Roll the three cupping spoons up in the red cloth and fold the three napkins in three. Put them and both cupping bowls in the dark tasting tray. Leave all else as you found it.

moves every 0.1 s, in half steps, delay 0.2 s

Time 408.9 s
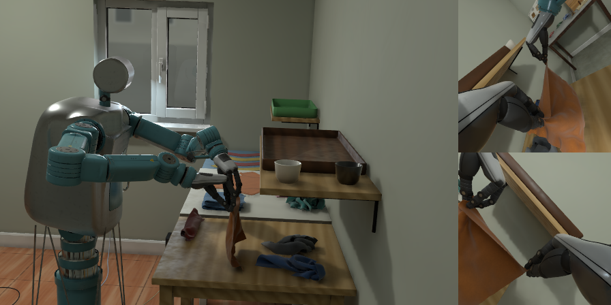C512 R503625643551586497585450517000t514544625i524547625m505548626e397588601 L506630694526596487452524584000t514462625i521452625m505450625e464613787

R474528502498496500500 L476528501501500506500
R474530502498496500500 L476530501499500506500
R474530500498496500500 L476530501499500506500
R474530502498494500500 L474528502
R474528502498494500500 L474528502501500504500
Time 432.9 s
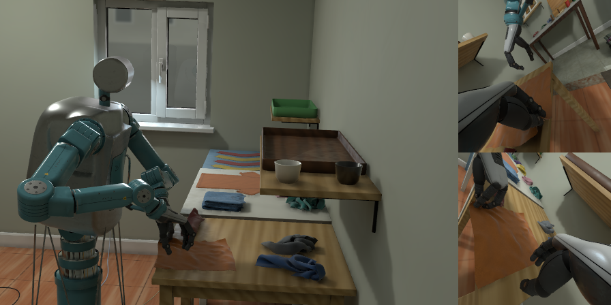C512 R464660649512599496579493561040t515519624i521575625m504574625e375615607 L451672699507599488448514584000t514459625i526453625m504449627e440646796

R482500519505490505500e499514508
R493500507
hold
hold
hold
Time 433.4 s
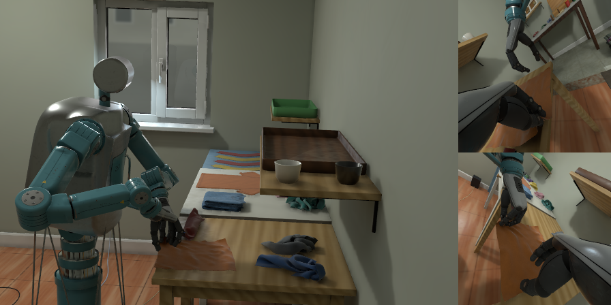C512 R456661657504600504571495570040t515519624i521575625m504574625e373621611 L451672699507599488448514584000t514459625i526453625m504449627e440646796

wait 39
R500508500
R500518500498500502500
R500524500
R500524498498500502500
R500526498498500502500
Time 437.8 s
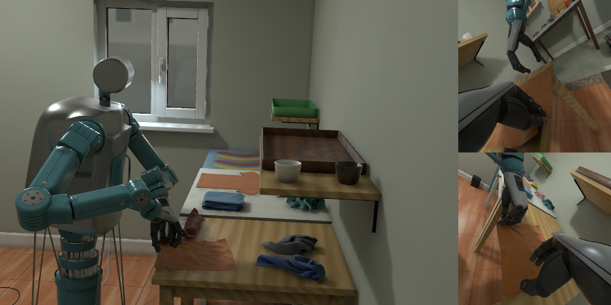C512 R456662657504600504571495570040t515519624i521575625m504574625e373621611 L451672699507599488448514584000t514459625i526453625m504449627e440646796

R500526498
R500526500498500502500
R500526500496500503500
R502520500
R500516498
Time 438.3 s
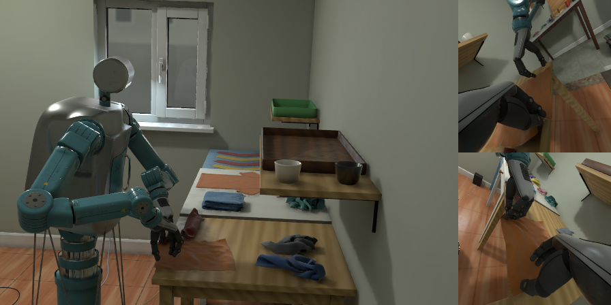C512 R456670657501600502571498570040t515519624i521575625m504574625e373623611 L451672699507599488448514584000t514459625i526453625m504449627e440646796

hold
hold
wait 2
R500502500
R500506500
R500512500
